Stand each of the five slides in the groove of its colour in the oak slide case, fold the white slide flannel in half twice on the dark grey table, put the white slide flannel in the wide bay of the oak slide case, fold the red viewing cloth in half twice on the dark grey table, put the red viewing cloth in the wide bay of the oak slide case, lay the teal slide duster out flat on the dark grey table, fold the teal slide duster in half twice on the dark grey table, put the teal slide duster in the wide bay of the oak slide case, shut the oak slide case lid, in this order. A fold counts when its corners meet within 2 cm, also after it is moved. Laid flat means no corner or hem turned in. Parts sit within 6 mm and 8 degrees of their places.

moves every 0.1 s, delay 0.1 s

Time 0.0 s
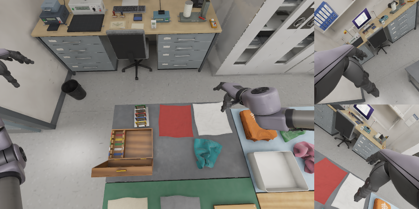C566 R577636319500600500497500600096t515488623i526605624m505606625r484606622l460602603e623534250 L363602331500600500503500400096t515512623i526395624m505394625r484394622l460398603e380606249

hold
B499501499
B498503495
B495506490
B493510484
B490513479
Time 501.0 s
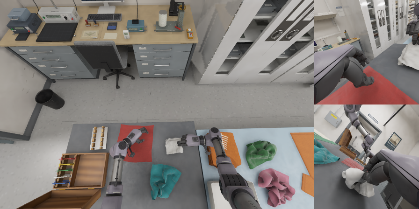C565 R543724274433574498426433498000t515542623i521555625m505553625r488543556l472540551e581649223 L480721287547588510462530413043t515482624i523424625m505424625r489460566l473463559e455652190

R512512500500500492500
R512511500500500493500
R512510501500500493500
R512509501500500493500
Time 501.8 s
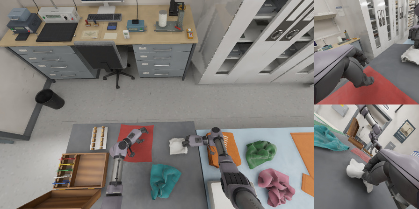C565 R554734274450586499414450498000t515542623i521555625m505553625r488543556l472540551e583648225 L480721287546588510462530413043t515482624i523424625m505424625r489460566l473463559e455652190

R507506501501500496500
R504504499
R501501500500500499500
hold
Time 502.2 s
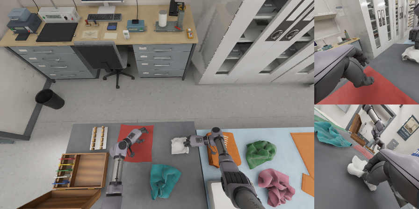C565 R557736274454589499411454497000t515542623i521555625m505553625r488543556l472540551e583648226 L480721287547588510462530413043t515482624i523424625m505424625r489460566l473463559e455652190

R500500500
R500499500500500499500
R500495500500500496500
R499489499500500493500
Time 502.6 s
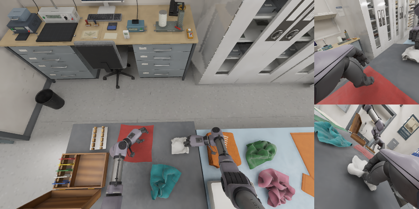C565 R557736274455589499411455497000t515542623i521555625m505553625r488543556l472540551e583648225 L480721287547588510462530413043t515482624i523424625m505424625r489460566l473463559e455652190

R498484499500500490500
R498482500500500488500
R498480501501500487500
R498479500501500486500
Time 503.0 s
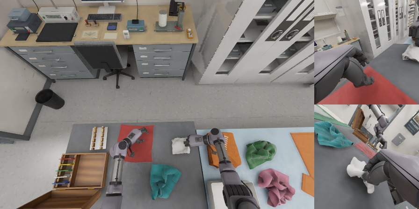C565 R557730274468595499405468497000t515542623i521555625m505553625r488543556l472540551e583650212 L480721287547588510462530413043t515482624i523424625m505424625r489460566l473463559e455652190

R499478500501500485500
R500478500500500485500
R501478501500500484500
R503479501500500484500
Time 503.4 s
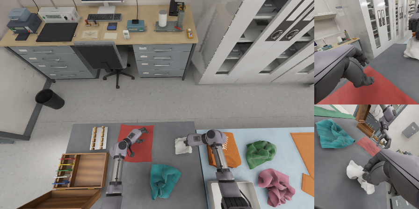C565 R558721274490599500401490497000t515542623i521555625m505553625r488543556l472540551e579651203 L480721287547588510461530413043t515482624i523424625m505424625r489460566l473463559e455652190

R505479501500500484500
R507479502501500484500
R508481502501500484500
R508482501500500485500
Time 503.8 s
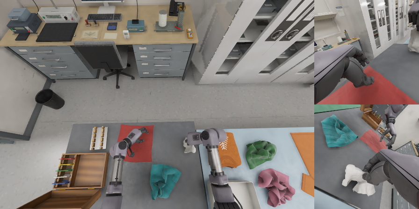C565 R561712275514599501401514497000t515542623i521555625m505553625r488543556l472540551e571652199 L480721287547588510462530413043t515482624i523424625m505424625r489460566l473463559e455652190

R509483501499500486500
R509485502500500487500
R508488502500500489500
R507490502500500490500
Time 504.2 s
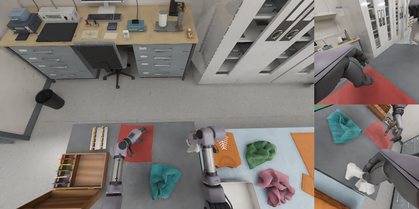C565 R565704275534594501406534498000t515542623i521555625m505553625r488543556l472540551e562653200 L480721287546588510462530413043t515482624i523424625m505424625r489460566l473463559e455652190

R505494501
R501498500
hold
R500500500500500499500
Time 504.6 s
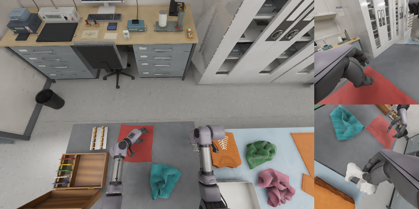C565 R568701275542591501409542498000t515542623i521555625m505553625r488543556l472540551e558653201 L480721287547588510462530413043t515482624i523424625m505424625r489460566l473463559e455652190

hold
hold
hold
hold
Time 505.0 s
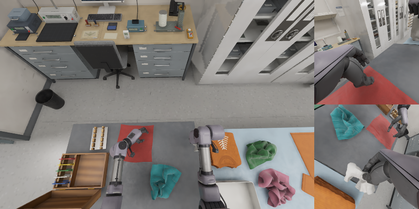C565 R568701275543590501410543498000t515542623i521555625m505553625r488543556l472540551e558653201 L480721287547588510462530413043t515482624i523424625m505424625r489460566l473463559e455652190

hold
hold
hold
hold
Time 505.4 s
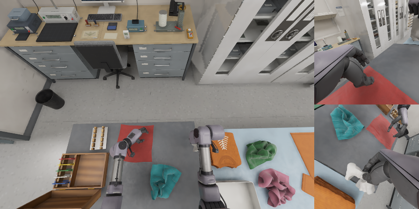C565 R568701276543590501410543498000t515542623i521555625m505553625r488543556l472540551e558653201 L480721287547588510462530413043t515482624i523424625m505424625r489460566l473463559e455652190

hold
hold
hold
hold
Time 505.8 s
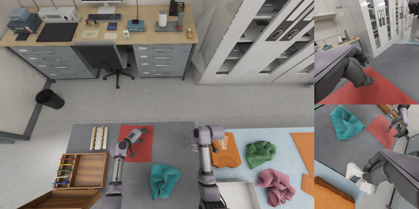C565 R568701276543590501410543498000t515542623i521555625m505553625r488543556l472540551e558653201 L480721287547588510462530413043t515482624i523424625m505424625r489460566l473463559e455652190

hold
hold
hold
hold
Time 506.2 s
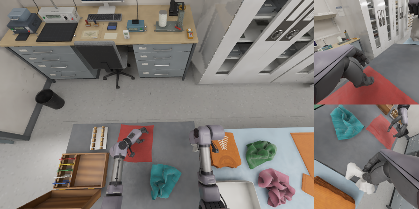C565 R568701275543590501410543498000t515542623i521555625m505553625r488543556l472540551e558653201 L480721287547588510462530413043t515482624i523424625m505424625r489460566l473463559e455652190

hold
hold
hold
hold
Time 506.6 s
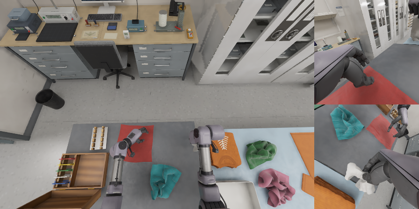C565 R568701275543590501410543498000t515542623i521555625m505553625r488543556l472540551e558653201 L480721287547588510462530413043t515482624i523424625m505424625r489460566l473463559e455652190

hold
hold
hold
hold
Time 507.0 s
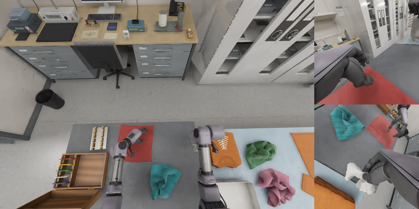C565 R568701275543590501410543498000t515542623i521555625m505553625r488543556l472540551e558653201 L480721287547588510462530413043t515482624i523424625m505424625r489460566l473463559e455652190

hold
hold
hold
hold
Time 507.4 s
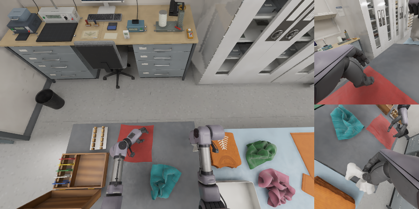C565 R568701275543590501410543498000t515542623i521555625m505553625r488543556l472540551e558653201 L480721287547588510462530413043t515482624i523424625m505424625r489460566l473463559e455652190

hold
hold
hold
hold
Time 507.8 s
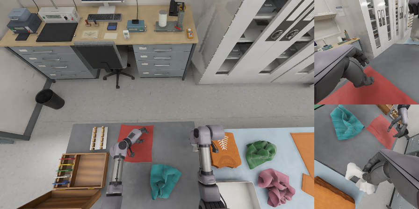C565 R568701275543590501410543498000t515542623i521555625m505553625r488543556l472540551e558653201 L480721287547588510462530413043t515482624i523424625m505424625r489460566l473463559e455652190

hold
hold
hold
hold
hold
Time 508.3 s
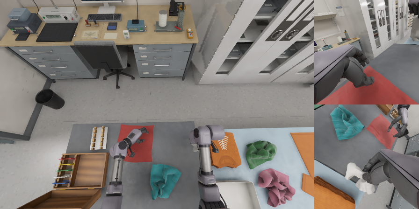C565 R568701275543590501410543498000t515542623i521555625m505553625r488543556l472540551e558653201 L480721287547588510462530413043t515482624i523424625m505424625r489460566l473463559e455652190

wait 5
R498504500
R497509500
R495511500
R495511500
R493511500500500501500
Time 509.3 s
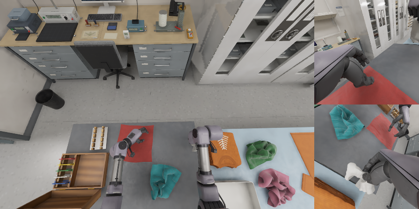C565 R567704275543590501410543498000t515542623i521555625m505553625r488543556l472540551e556653201 L480721287546588510462530413043t515482624i523424625m505424625r489460566l473463559e455652190

R492511500
R490511500
R488510500
R486509499
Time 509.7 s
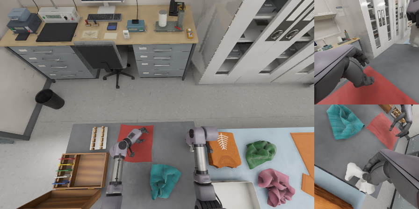C565 R563709275542591501409542498000t515542623i521555625m505553625r488543556l472540551e553653201 L480721287546588510462530413043t515482624i523424625m505424625r489460566l473463559e455652190

R485510499500499501500
R485511500
R485511500500500501500
R485512500500501502500
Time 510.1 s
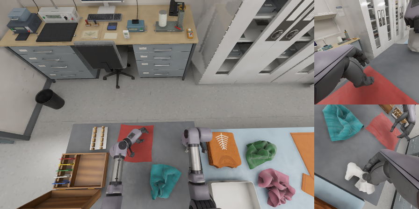C565 R557714275541591501409541497000t515542623i521555625m505553625r488543556l472540551e547652201 L480721287546588510462530413043t515482624i523424625m505424625r489460566l473463559e455652190

R486512500500500503500
R487512500500500505500
R487512500500500506500
R487513499500500505500
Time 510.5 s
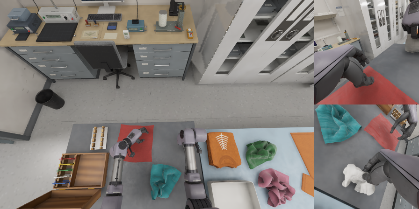C565 R550719275537593501407537497000t515542623i521555625m505553625r488543556l472540551e544652202 L480721287546588510462530413043t515482624i523424625m505424625r489460566l473463559e455652190

R487513499500500505500
R486513500500500506500
R488512500500500505500
R488512500500500505500
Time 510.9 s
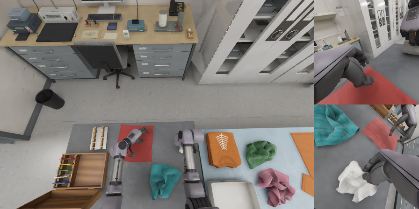C565 R545724275530595501405530497000t515542623i521555625m505553625r488543556l472540551e544652203 L480721287546588510462530413043t515482624i523424625m505424625r489460566l473463559e455652190

R487512500500500506500
R488511499500500506500
R489510500501500506500
R489509500500500506500
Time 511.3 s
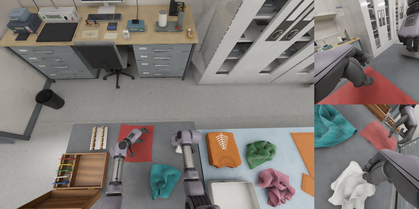C565 R539730275522598500402522497000t515542623i521555625m505553625r488543556l472540551e544652204 L480721287546588510462530413043t515482624i523424625m505424625r489460566l473463559e455652190

R489509500500500505500
R490508500500500505500
R490508499500500505500
R492507499500500504500
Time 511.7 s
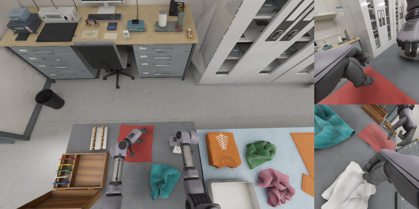C565 R534734275515599500401515497000t515542623i521555625m505553625r488543556l472540551e545652206 L480721287546588510462530413043t515482624i523424625m505424625r489460566l473463559e455652190

R493506500500500503500
R495503500500500502500
hold
hold
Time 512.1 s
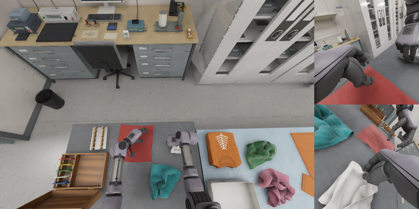C565 R530736275509600500400509497000t515542623i521555625m505553625r488543556l472540551e545652207 L480721287546588510462530413043t515482624i523424625m505424625r489460566l473463559e455652190

hold
R502494500500503501500
R503487500501507502500
R504483500501509502500
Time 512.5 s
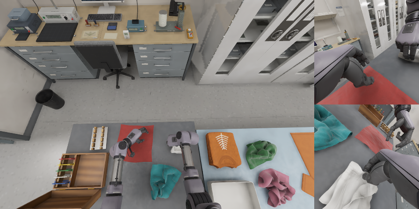C565 R531735275508600500400508499000t515542623i521555625m505553625r488543556l472540551e545652206 L480721287546588510462530413043t515482624i523424625m505424625r489460566l473463559e455652190

R504482500501510502500
R505481501501511502500
R505480501501512502500
R505479501501512502500
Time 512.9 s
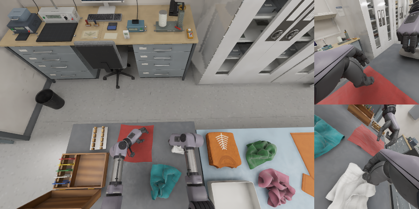C565 R533726275505600501401505516000t515542623i521555625m505553625r488543556l472540551e546652199 L480721287547588510462530413043t515482624i523424625m505424625r489460566l473463559e455652190

R506479501501513503500
R506478503501513503500
R507476504501514503500
R507475507501514503500
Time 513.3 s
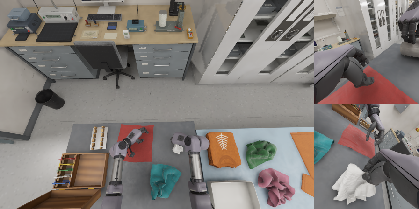C565 R535717276502600502406501535000t515542623i521555625m505553625r488543556l472540551e548651193 L480721287547588510462530413043t515482624i523424625m505424625r489460566l473463559e455652190

R508474510501515503500
R508474515501516503500
R508477517501515503500
R508482518501515503500
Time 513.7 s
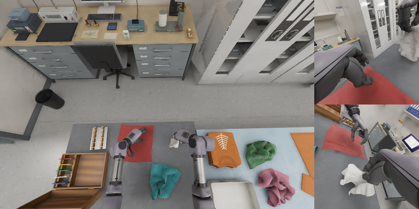C565 R538706281498600503417496556000t515542623i521555625m505553625r488543556l472540551e550651189 L480721287547588510462530413043t515482624i523424625m505424625r489460566l473463559e455652190

R508488520501516503500
R507493521501517503500
R506496524501517503500
R507498527502517503500
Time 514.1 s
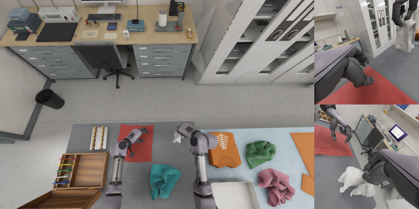C565 R541701289494600505431492572000t515542623i521555625m505553625r488543556l472540551e551651191 L480721287547588510462530413043t515482624i523424625m505424625r489460566l473463559e455652190

R507498529502517503500
R507498531502517503500
R506498533502517502500
R505498533502517502500
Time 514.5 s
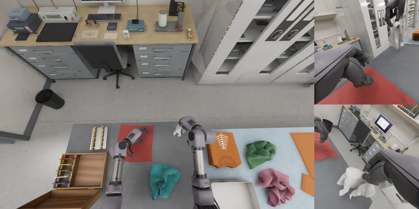C565 R544700303491599510455487588000t515542623i521555625m505553625r488543556l472540551e551652197 L480721287546588510462530413043t515482624i523424625m505424625r489460566l473463559e455652190

R503499532501517503500
R502500530501517503500
R501500530502517503500
R500504530502517503500
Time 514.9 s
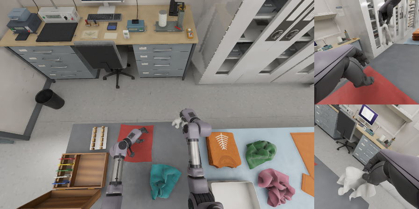C565 R545700317489598514479484597000t515542623i521555625m505553625r488543556l472540551e547652207 L480721287546588510462530413043t515482624i523424625m505424625r489460566l473463559e455652190

R500508532501516502500
R499511530501509501500
R499514525501503500500
R500517516
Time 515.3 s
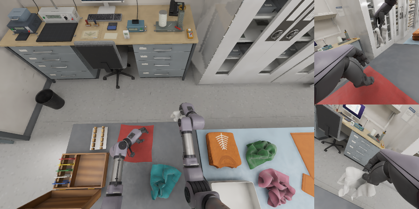C565 R545703330489598517497482598000t515542623i521555625m505553625r488543556l472540551e545651217 L480721287546588510462530413043t515482624i523424625m505424625r489460566l473463559e455652190

R500519509
R500522504
R500524501
R500525501
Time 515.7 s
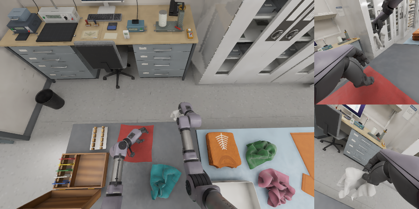C565 R545712334489598517497482598000t515542623i521555625m505553625r488543556l472540551e546650224 L480721287546588510462530413043t515482624i523424625m505424625r489460566l473463559e455652190

R500525500
R501523500
R500521500
R500520500
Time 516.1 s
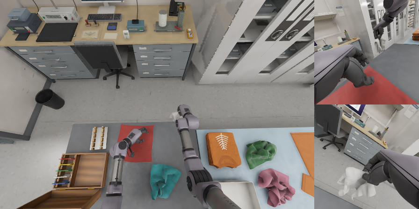C565 R545723334489598517497482598000t515542623i521555625m505553625r488543556l472540551e547650227 L480721287546588510462530413043t515482624i523424625m505424625r489460566l473463559e455652190

R500518499
R500516499
R500515498
R500509499
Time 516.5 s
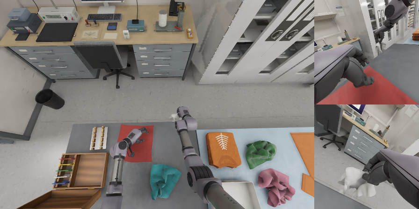C565 R545731334489598517497482598000t515542623i521555625m505553625r488543556l472540551e548649231 L480721287546588510462530413043t515482624i523424625m505424625r489460566l473463559e455652190

hold
hold
hold
hold
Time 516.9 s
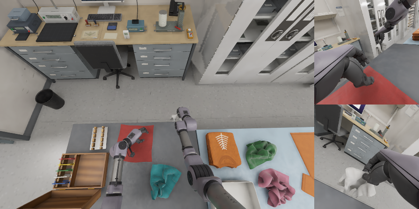C565 R545732334489598517497482598000t515542623i521555625m505553625r488543556l472540551e548648232 L480721287547588510462530413043t515482624i523424625m505424625r489460566l473463559e455652190

hold
hold
hold
hold
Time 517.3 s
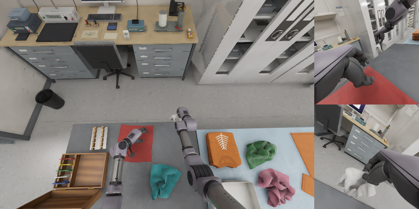C565 R545732334489598517497482598000t515542623i521555625m505553625r488543556l472540551e548648232 L480721287547588510462530413043t515482624i523424625m505424625r489460566l473463559e455652190

hold
hold
hold
hold
